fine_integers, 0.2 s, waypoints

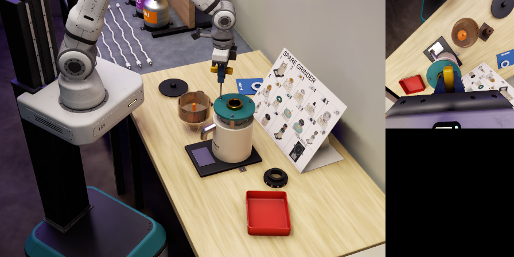R 429 267 300, 0 0 -100, -39 92 0, 16. Base. Camera 1201 -1017 1343, -43 63 -64, 82 57 0
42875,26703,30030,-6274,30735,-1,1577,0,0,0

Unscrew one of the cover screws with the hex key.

42803,26652,30209,-6121,30758,2,92,-1,0,5
